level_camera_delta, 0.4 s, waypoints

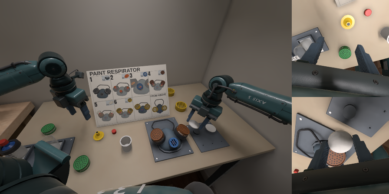R 228 417 334, -19 98 -5, 79 13 -61, 50. L -266 336 312, 0 100 1, 94 0 -35, 66. Base. Head 23 38. Camera 1353, 0 62 78, 100 0 0

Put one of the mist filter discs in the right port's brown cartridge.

R455490478495500519498 L500500500
